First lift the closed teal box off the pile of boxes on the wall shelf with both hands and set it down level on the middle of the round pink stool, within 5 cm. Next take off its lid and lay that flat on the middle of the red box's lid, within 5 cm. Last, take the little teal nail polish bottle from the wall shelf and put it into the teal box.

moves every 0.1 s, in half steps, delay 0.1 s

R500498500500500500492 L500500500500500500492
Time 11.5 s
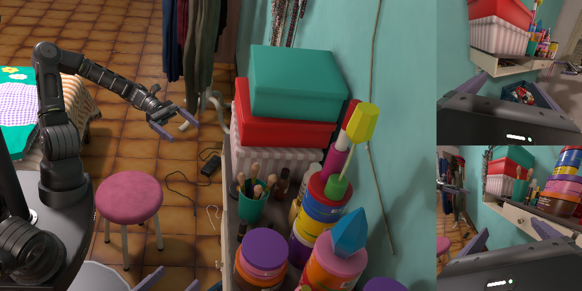C541 R496725385561507579573458447110e372704332 L491725525572507431431504428110e367684565

R501488508500498502500 L496488506502496502500
R501468518502496504478 L493468513504490506477
R504448528503496508500 L491448519507484510500
R509432538503494510475 L492434523507480514471
R513422547503494512500 L496422526507476516500e453456425
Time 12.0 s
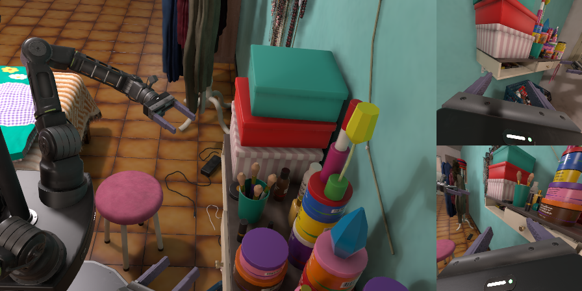C541 R497716390558509581577462448083e373699334 L490716528577514438437503422083e362677557

R517416551505494514471 L502412528507474516469e457466427
R522414555505496516500 L508406528507474516500e475466432
R528414558505498516469 L518406523505478514467
R534418560505502516500 L531408518503480512500
R540422559505506516469 L543410515501482510467
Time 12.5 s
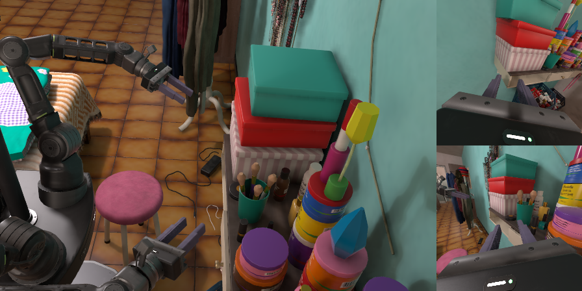C541 R504693404554514583583476450039e382682341 L493692535586530459457500410038e354665538

R546426559505508516500 L551414511498486506500
R550430561505510516475e539448549 L559420508498488502475
R554434562505514516500e538448558 L567426508498492500500
R558438562505518516500e535446570 L573432505496496498500
R564444562505520516500e536444584 L578438503496498496500
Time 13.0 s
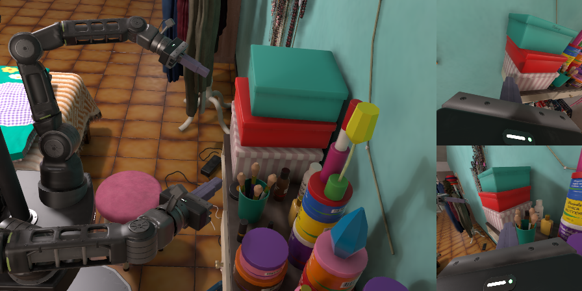C541 R518674421558520579581492442000e393666355 L509670538588535468467497406000e368657532

R566448562505522516500e533442606 L584442500495500492500
R566446560505526514500e528442640 L588448500493504490500
R568446562507528512500e530456652 L590454502493506488500
R572452561507528512500e539478638 L590460502493506486500
R574458559507528512500 L592464500493508486500
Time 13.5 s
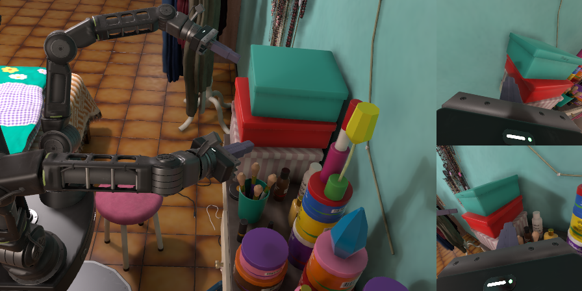C541 R536660439571526565566506425000e402651389 L534656538589527463463494407000e393654533

R568460554507528510500 L588468500493510486500
R559462548507526508500 L578472501493510486500
R545468537506522506500 L560478500493508488500
R532478526504516504500 L542484501495506490500
R517486513502510502500 L524490498497504492500
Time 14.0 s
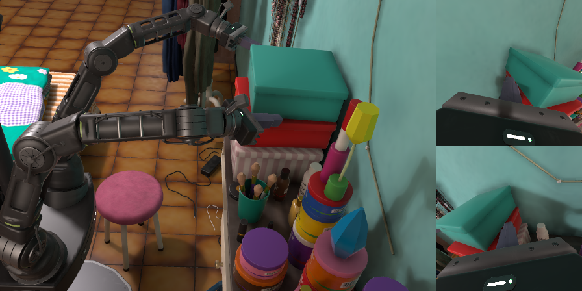C541 R553650453581530550547516413000e415653417 L555650538587517454454492411000e421662533

L508494497
hold
hold
R498498498
hold
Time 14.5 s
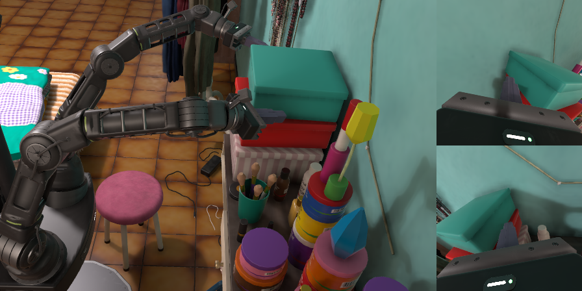C541 R554649455583530548545516412000e417655421 L557649538587514453453493412000e426665533

hold
L494498496
L494496496
hold
hold
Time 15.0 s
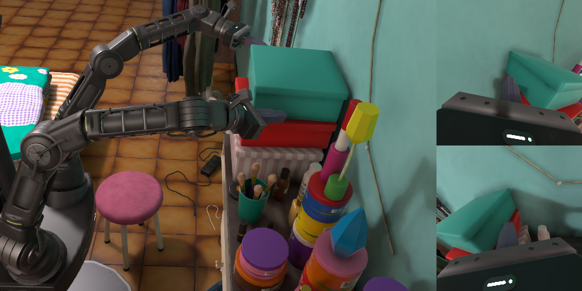C541 R554649455583530548545516412000e417655421 L557649538587514453453493412000e426665533

hold
R506496504500500498500 L505498488
R517496513500500496500 L514496475
R527496520502500496500 L524496466
R532496524502500494500 L529494460500500498500
R532494524500500494500 L529494458
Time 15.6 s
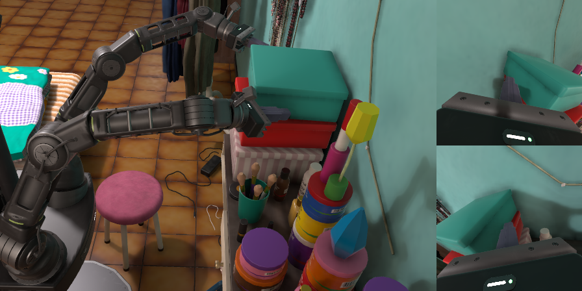C541 R558649458583528548545516412000e422657422 L561649534587514453453493412000e428666532

R528494524500500494500 L523494460
R518496525 L516494465
R508496524 L508496469
R501496522 L500496474
R499496518 L496496476
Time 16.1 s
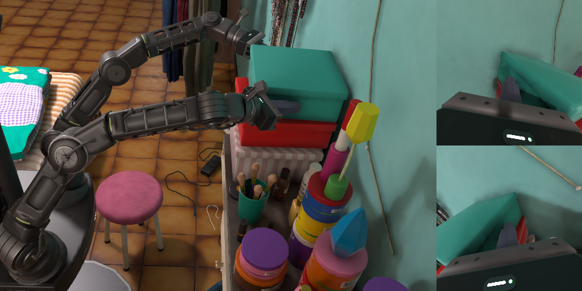C541 R565648465584526548546514412000e430662426 L567648524587513453453493412000e433667528

R496490522 L496490470
R494482526 L496480468
R492474527502496498500 L496470468
R490468527 L496466468
R490470525 L496472468
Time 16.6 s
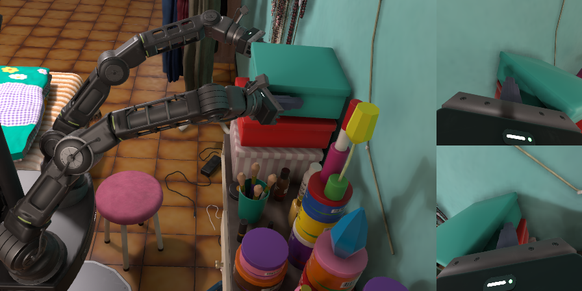C541 R566644466585525545543513411000e433665426 L567644524588513455456494411000e434667527

R492478527 L498478470
R492488527 L498486472
hold
hold
hold
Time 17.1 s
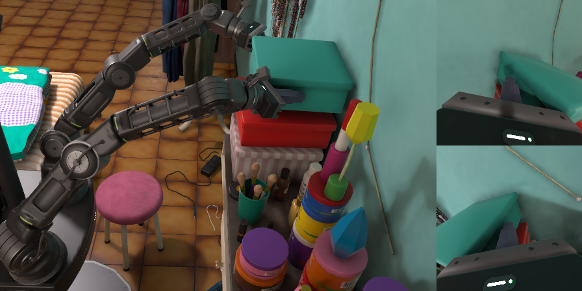C541 R567641466585525545543513411000e436667426 L567641524588514455456494411000e436669527

hold
R479496542502492500500 L483496487498504500500
R466494560502490500500 L466496504498502500500
R453492577502490498500 L449492521498500500500
R446492588502488498500 L442492532500500500500
R443494598500486500500 L435492543500498500500
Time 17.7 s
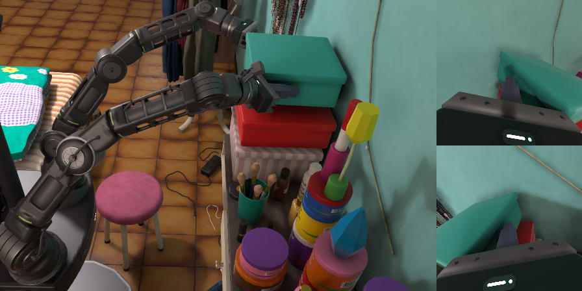C541 R561640474584525548546514412000e429664430 L560640532590513458459494409000e424662530

R439496604500486500500e469498538 L429494549498496500500
R433500607502484500500e465498538 L425496551498496500500
R431502607502484500500 L425500551500496500500
R435506605502484500500 L427506549500496500500
R435512607502482500500 L429510549500494500500
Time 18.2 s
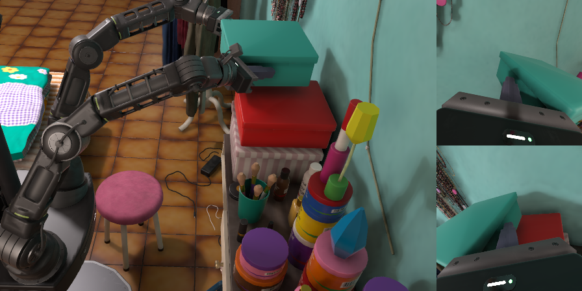C541 R548640494580525555553513416000e422662436 L542640551593513466466493406000e409657533

R435516607500480500500 L429512549500494502500
R435518605500480500500 L427516547500492502500
R435524603502480500500 L429524547500492500500
R435530603502478500500 L429528543498492500500
R437536601502478500500 L431534543498490500500
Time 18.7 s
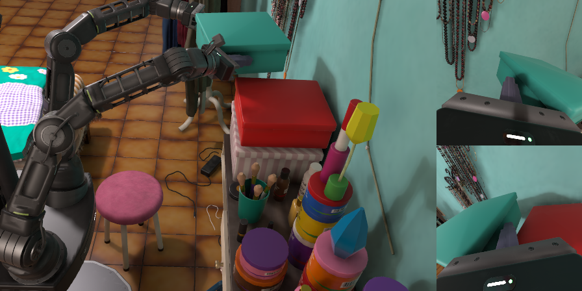C541 R533646518571525566565513425000e414662441 L519646574597513479480493402000e389655534

R437542599502478500500e484508523 L432538539500490500500
R436546597502476500500 L432544537500490500500
R436552595500476500500 L434550535500488500500
R438556590500476500500 L436556530500488502500
R438560586502474500500 L438560526500488500500
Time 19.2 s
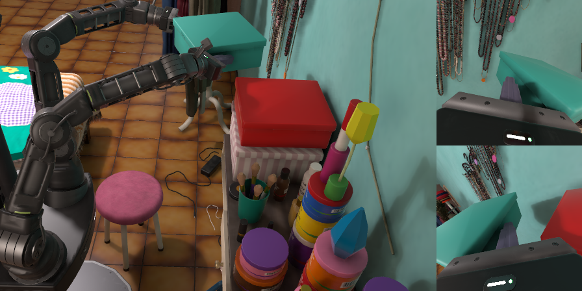C541 R523657537561525575575513435000e411663444 L501657590599513494495493400000e376655532

R437566582502474502500 L439566522500488500500e449510491
R437570580500476502500 L441570518500488500500
R437574576500476500500 L443572516500488500500
R437578572500474502500e511516517 L445576512500488500500
R436578568502474502500e511518519 L448580508500490500500
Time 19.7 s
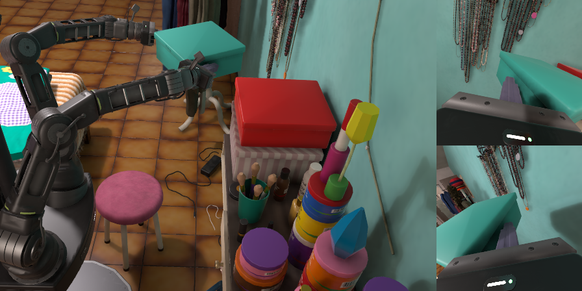C541 R512676554547525585585513449000e413664445 L481676603598513512513493401000e362658528

R438576562502478502500 L454576503500490500500
R451548543500484500500 L478546494
L501514482
R473498518502492502500
L515496479
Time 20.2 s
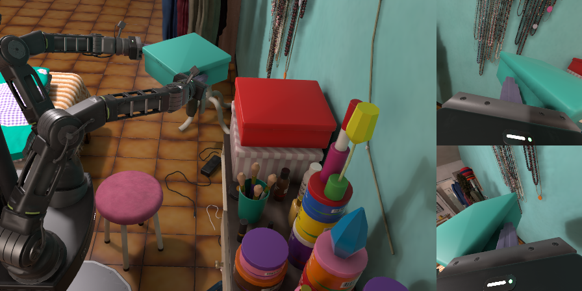C541 R505691563537525589590513459000e416666448 L469691608597513522523493403000e354660527

hold
hold
R456534535500486500500 L489534487500498500500
R441572550500480500500 L462572495500492500500
R434588557502478500500e512530529 L454584497500490498500
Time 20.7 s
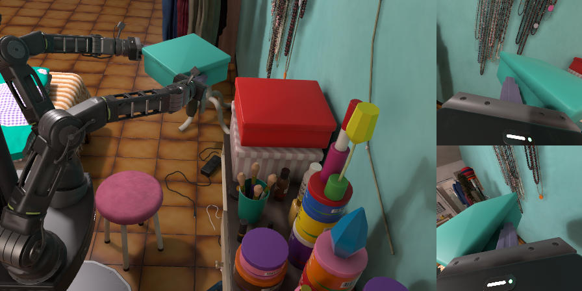C541 R504694565535525590591513461000e416667448 L467694609596514525526493404000e353661526

R433586553502478500500e510532531 L456586495502490498500
R431588547502478502500e510532531 L455588491502492500500
R429586545502478502500e508534534 L457586489500492500500
R429588541502478500500e506538534 L457586489500492498500
R428588539502480500500e506540534 L457588487500492498500
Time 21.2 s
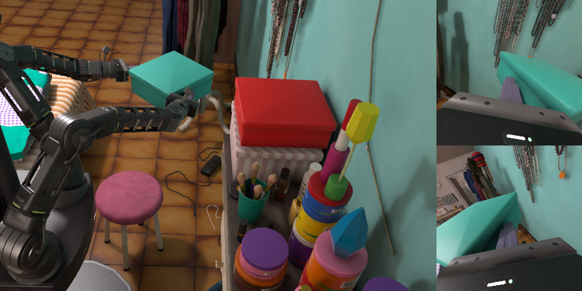C541 R492722575520525595596513476000e421677456 L448721613591513539540493409000e342670528

R426586537502480500500e506542534 L457588485500492500500
R426586535502480500500e504544534 L459588483500492500500
R424586533502480502500e502548534 L459586481500492500500
R422586531502480502500 L457586481500494500500
R420584528502482500500 L456584479500494500500
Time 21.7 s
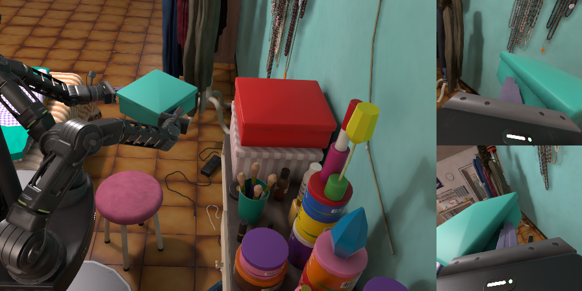C541 R481744580509525596598513487000e422685462 L433744613586513549551493414000e334678531

R420584526502482500500 L456584479500492500500
R418584526502480500500e496556530 L456584477500492500500
R417582524502480500500e492560533 L456582477500492500500
R415580524502480500500e494562528 L454580475500492500500
R415580522502478502500e496566524 L454580473500490500500
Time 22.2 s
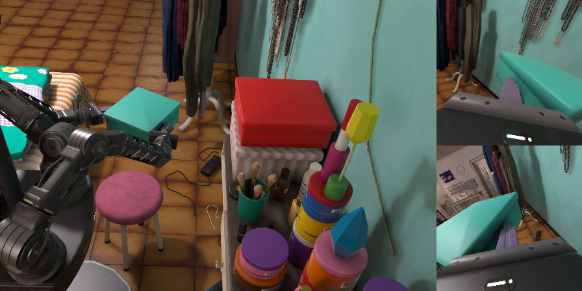C541 R467769584497526597599513499000e424698469 L415768611580513559560493421000e323695531

R415578522502476502500e497572522 L456578471500488500500
R415574522504476502500e495574518 L458574471500486500500
R421564519504476500500 L464564470500486498500
R429554519502478500500 L474554474500488500500
R441540516502482502500 L489538479500492500500
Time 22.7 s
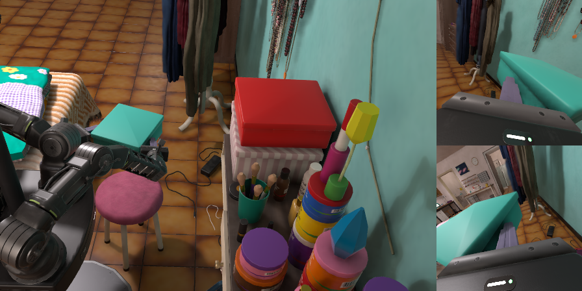C541 R452790587481526595598513516000e425716473 L397790605569513571572493431000e315712524

R449526513504486502500 L499524482500496500500
R459512511504490500500 L511510487500498498500
R466500508 L519500491
hold
R470494508502494502500
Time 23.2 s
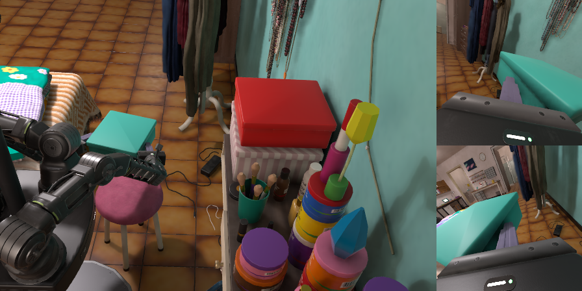C541 R447797588475526593597513522000e426725474 L391798603564513576577493437000e313718520

hold
hold
hold
R470500508 L526498494
R470508508e488520505 L526506494e503516512
R470518508e488530507 L526516494e503526512
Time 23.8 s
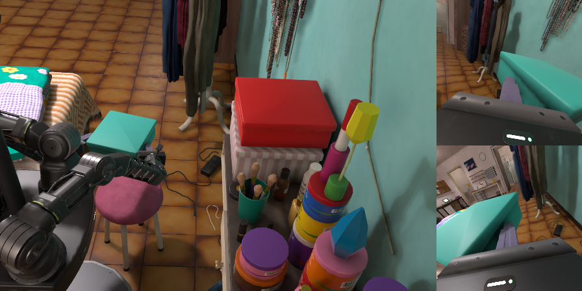C541 R447798589475526593596514523000e426725474 L391798603563513576577493437000e313718520

R470528508e490538505 L526526494e500536506
R470534508e492546505 L526532492e500544506
R470544506e492554505 L526542492e501552508
R470550508e494558502 L526548494e501558508
R470548508e494558502 L526546494e501556508
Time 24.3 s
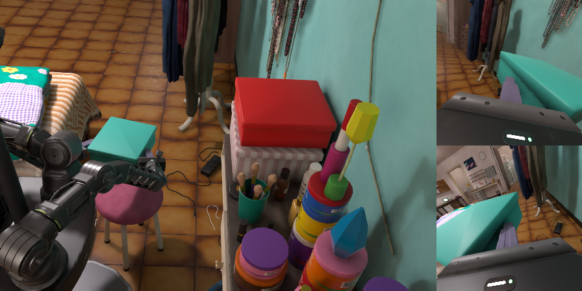C541 R447809589474526593596514523000e425739474 L391810603563513576577493437000e314731521

R470540508e492550505 L526536494e500548506
R470538508e490548505 L526536494e500548506
R470538506e490548505 L526538492e500548506
R470540506e492548505 L526538492e500548506
R470538508e492548505 L526536494e500548506
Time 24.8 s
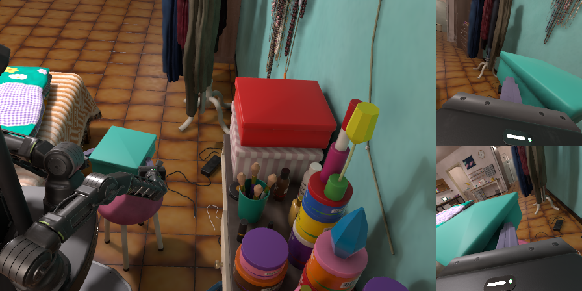C541 R447822588474526593596514523000e425751474 L391823603563513576577493437000e314743521

R472538508e492550505 L526536494e500548506
R470540508e492550505 L526536494e500548506
R470540508e492550505 L526536494e500548506
R470538508e492548505 L526536494e500548506
R470536508e492546505 L526534494e500546506
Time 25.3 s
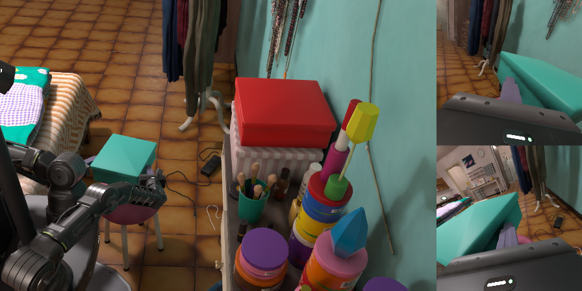C541 R447835589474526593596514523000e426763474 L391835603563514576577493437000e313756521

R470536506e492546505 L526534494e500546506
R472532506e490542505 L526530494e500540506
R470536508e492546505 L526534492e501544508
R470532508e492542505 L526530494e500542506
R472532508e492542505 L528530494e500542506
